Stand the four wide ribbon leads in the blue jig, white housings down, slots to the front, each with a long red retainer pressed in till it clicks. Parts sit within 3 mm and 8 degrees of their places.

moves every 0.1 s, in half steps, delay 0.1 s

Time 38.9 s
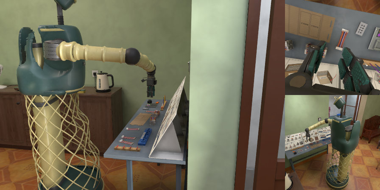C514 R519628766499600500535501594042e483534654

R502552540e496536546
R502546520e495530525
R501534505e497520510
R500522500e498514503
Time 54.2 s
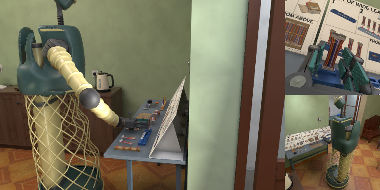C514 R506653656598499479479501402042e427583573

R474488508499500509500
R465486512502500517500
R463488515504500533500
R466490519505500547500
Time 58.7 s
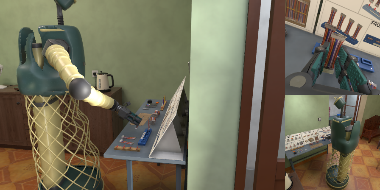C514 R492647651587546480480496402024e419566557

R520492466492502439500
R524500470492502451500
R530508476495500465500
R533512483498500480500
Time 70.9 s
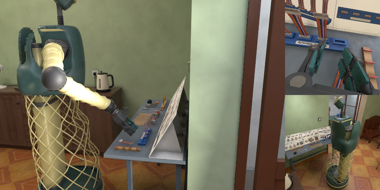C514 R482651620566574484466510407042e393547539

R475514483519510555500
R477514484517510554500
R477514484515510553500
R479516485514508552500e527494509
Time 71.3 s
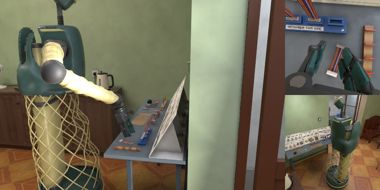C514 R477654616531595492456507410042e394540539

R485512489512506539500
R490506494506504525500
R495502497502502513500
hold
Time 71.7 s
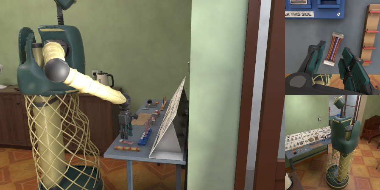C514 R473657614502600500450501413042e398539540

hold
R500510500
R500524500
R500534500498500499500
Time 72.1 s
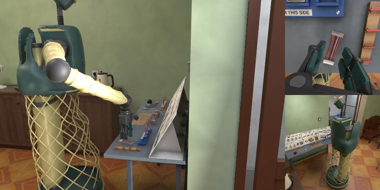C514 R473658614500600500450500413042e399539540

R500538500
R499532502
R499518502498500499472
hold
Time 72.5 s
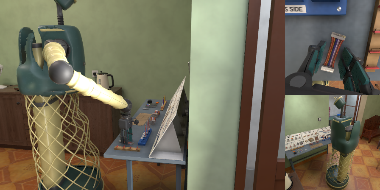C514 R473665614500600499450500413042e402542542

hold
hold
hold
R500494500
R500484500
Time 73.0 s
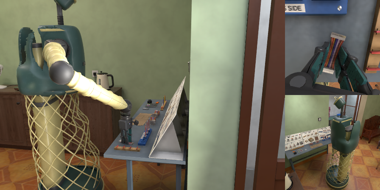C514 R473666614501600499450499413024e402542542

R502468501499500495500
R503458502498498487500
R509456501494496475500
R513460501489494463500e458496485
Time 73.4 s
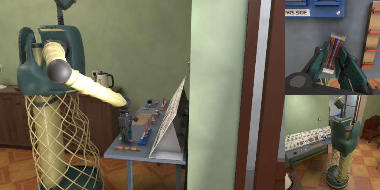C514 R473660614505600498451501413024e399540540

R518470501488490453500
R520478502486490448500
R521482500483490446500
R521484500481490445500
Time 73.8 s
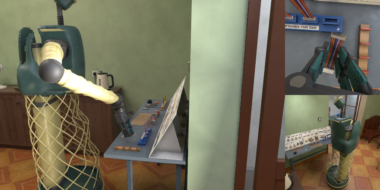C514 R477653614537592490458508410024e391540537

R521484500481492445500
R521484500481492445500
R520486502480492444500
R521488500476494442500
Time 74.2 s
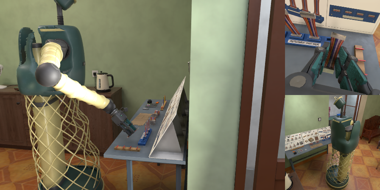C514 R482649614571568483468510406024e387545537

R522488502474494441500e517560519
R524490503474496441500
R523494500475496444500
R529500498481498454500
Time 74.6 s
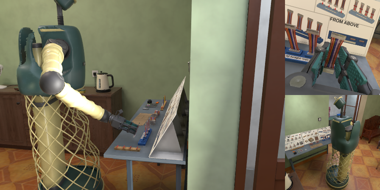C514 R487646614593529478475505403024e391556541

R533506499487500467500
R534512497492500482500
R531514495495500492500
R522510494
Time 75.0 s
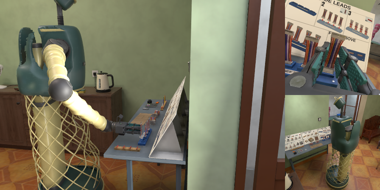C514 R493647613597501477477501403024e398565546

R514506496
R507502500500500500500
hold
hold
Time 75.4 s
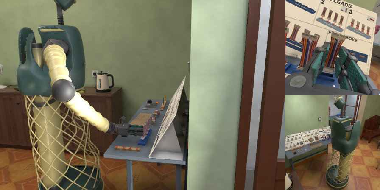C514 R497648612597500477477500403024e400566548

hold
R498502499
R497506498500498500500
R498508496
R499510497
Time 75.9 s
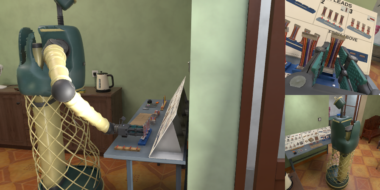C514 R497649612597500478478500403024e400566547

R500510500
R499508502
R499508502
R499510502
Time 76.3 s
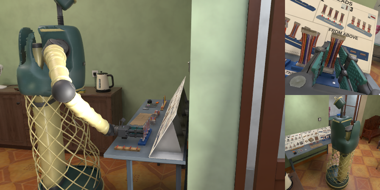C514 R497651611598500478478500402024e400567548

R499514502
R500516500
hold
hold
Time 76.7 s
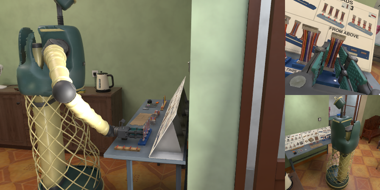C514 R497653612598500478478500402024e401568549

R500500500
R500500500500500500518
hold
hold
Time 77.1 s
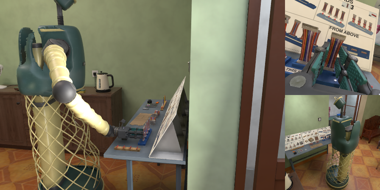C514 R497653612598500478478500402024e401568549

hold
R498498503
R494496503
R486494504499500502500
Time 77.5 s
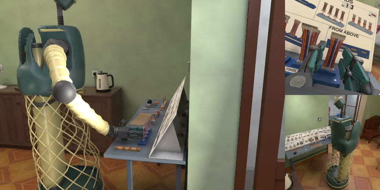C514 R496653611598500478478500402042e401568549

R476488505492498505500
R469484505488496509497e475482483
R465482500478494517500e468470476
R465482496466492526500e469458475
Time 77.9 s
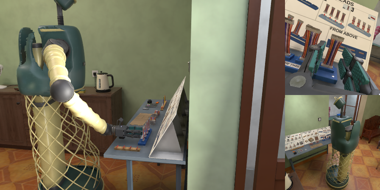C514 R492651612598503479480495402042e398565546

R472484493457490533500e470448473
R476488490453488537500e470448476
R477490491451488541500
R477492491451486541500
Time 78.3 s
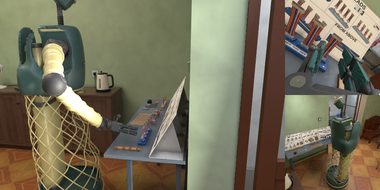C514 R485648611596520482491461408042e391555541

R478492490452482539500
R477492489454478538500
R477494489457474537500
R477496489457470537500
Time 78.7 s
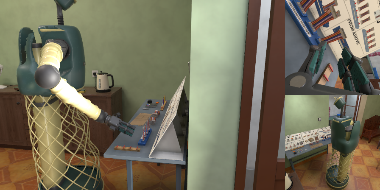C514 R481647608590539482514434426039e386545537

R478498490459466538500
R477498491459466538500
R476498490460464537500
R477500491463462536500
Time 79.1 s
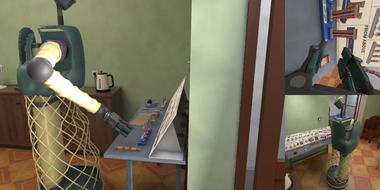C514 R475646605578561486552424462039e379536534

R478502490467460536500e474480494
R477504489470456536500
R477506489473452535500
R478508490474450533500
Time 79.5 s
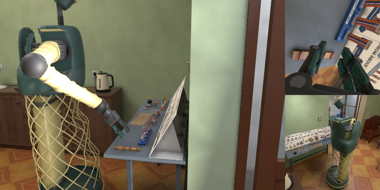C514 R470647603563577489578437501039e373531533

R478508490474450533500
R477508489475450534500
R477510489480448534500
R477512489483446532500
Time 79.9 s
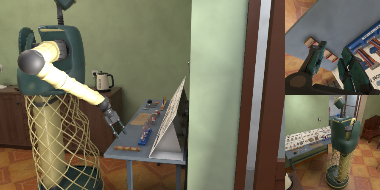C514 R464649600545589493582462543039e372527532

R477514489487444530500
R478514490492444530500
R478514490494442529500e519492504
R477516489494442529500e526492504
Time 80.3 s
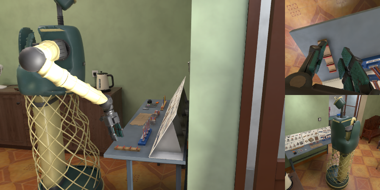C514 R459652598524597499563485576039e374524532

R478514490494450526500e534492506
R484510491496458523500e538490506
R488508493497470517500
R493504496498482511500
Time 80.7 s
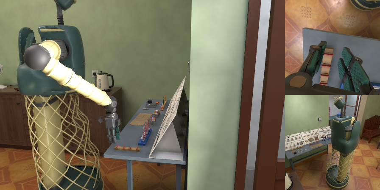C514 R454655595505600501531498595039e380523533

R497502498498490503500
hold
hold
R499498502
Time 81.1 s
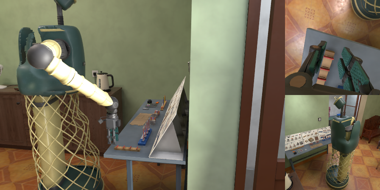C514 R454656595500600500522500598039e382522534

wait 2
R501508498
R502516497
R503522495
R502524497
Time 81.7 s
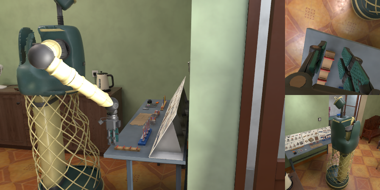C514 R454657594500600500522500597039e384522534

R501520498
R500510500
hold
hold
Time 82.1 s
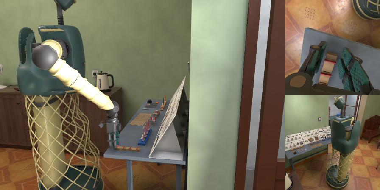C514 R454662593500600500522500597039e387523535

R500498500499500502481
hold
hold
R501500503
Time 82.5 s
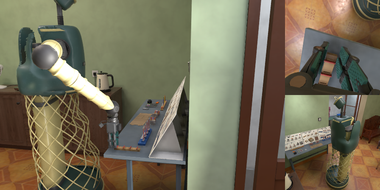C514 R454662593500600500522501597029e387522535

hold
R501494503
R502486504
R508478514
R518474529
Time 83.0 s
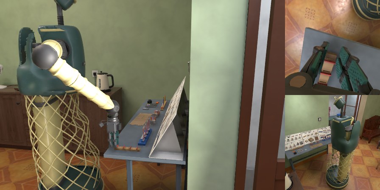C514 R454660594500600500522500597029e387522535

R532478552
R546484571e580494526
R554492585
R557496592
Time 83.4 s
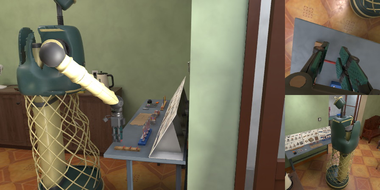C514 R461656604500600499522501597029e398520538

R561496594
R561496594e599502553
R559496593e590506555
R559498593e591506563
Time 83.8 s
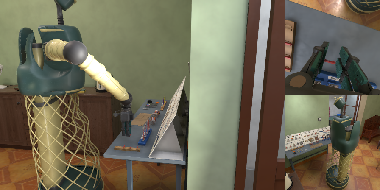C514 R473655622499600499522501597029e422520550

R560498591e584508563
R560496591e581508568
R557498580e568508561
R555500565
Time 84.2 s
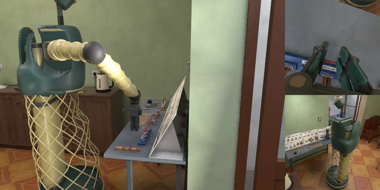C514 R488655645499600500522500597029e441521565

R547506542
R537508520
R525506505
R516502500
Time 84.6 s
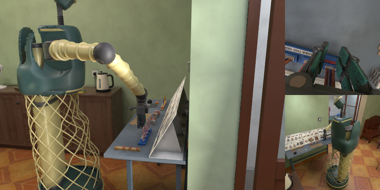C514 R499656655499600500522500597029e451523574

hold
R502500501
hold
hold
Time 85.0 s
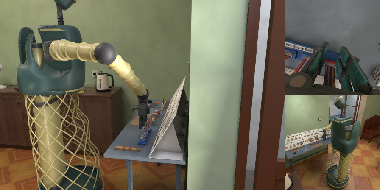C514 R501656655500600500522500597029e452523575

hold
R504500500
R508500502
R510500503
R510500503
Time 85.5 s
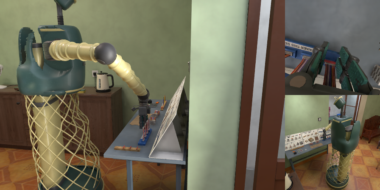C514 R501657655500600500522500597029e452523576

R510500503
R510502503
R508502502
R504504500
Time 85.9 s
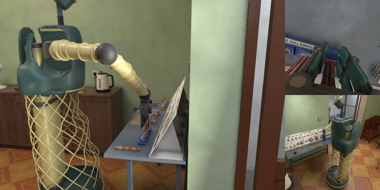C514 R504657656500600500522500597029e453523577

R500506500
R499508502
R499508502
R500506500
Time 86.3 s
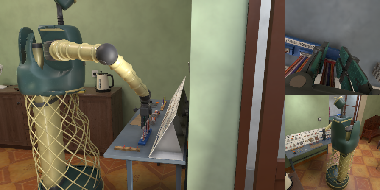C514 R504658656500600500522500597029e454524578

hold
hold
hold
R500500500500500500514
R500500500500500500507
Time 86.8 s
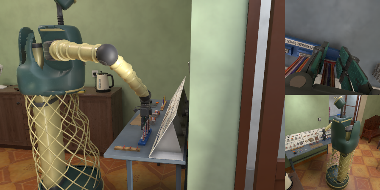C514 R504659656500600500522500597029e454525578

hold
hold
R499498502
R499492502
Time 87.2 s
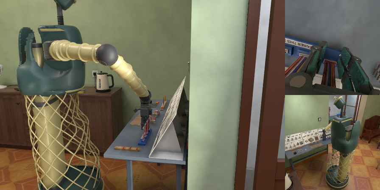C514 R504659656500600500522500597036e454525578

R499488502
R499492502
hold
R500498500500500500486
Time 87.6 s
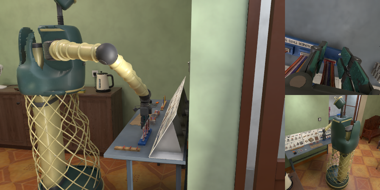C514 R504657656500600500522500597036e453524577

hold
hold
hold
hold
hold
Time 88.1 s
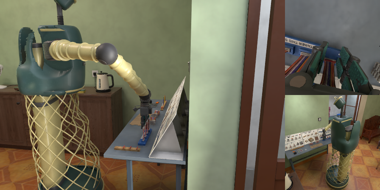C514 R504657656500600500522500597024e453524577

hold
R500504500
R502506501
R502508501
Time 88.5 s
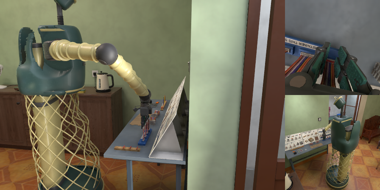C514 R504658656500600500522500597022e453524577

R499506502
hold
hold
R499500502
R497496501
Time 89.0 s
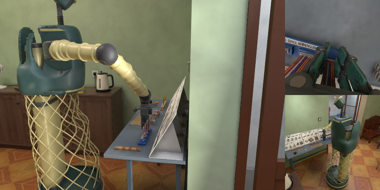C514 R504658656500600500522500597022e454524577

R492490502
R484488500500500500518
R472486488e484494476
R460484474e468492463
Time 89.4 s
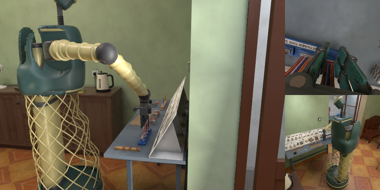C514 R503657656500600500522500597025e453523576

R452486448e452490448
R448490427
R446496415
R449498410
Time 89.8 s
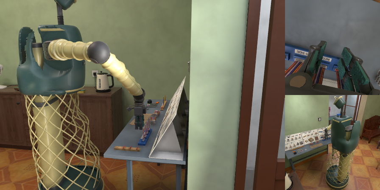C514 R493654645501600500522500597040e442520566

R451500406e416494434
R451502406e413502439
R449506405e411500443
R451506406e411504450
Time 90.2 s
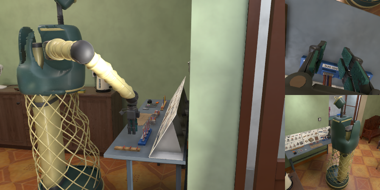C514 R482654624500600500522500597040e424519551

R453506407
R451508409
R456506416
R464506430
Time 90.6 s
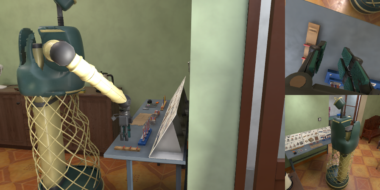C514 R471656603500600500522500597040e403520541

R475506453
R486502473
R493500489
R499500497
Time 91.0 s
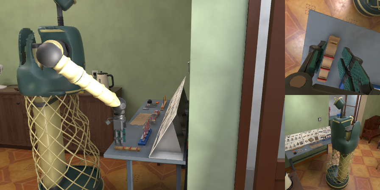C514 R464657591500600500522500598040e392520536

hold
hold
R499506502
R499512502
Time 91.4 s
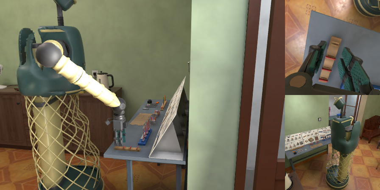C514 R464657591500600500522500597040e391520536

R499518502
R501520503
R501514503
R500508500
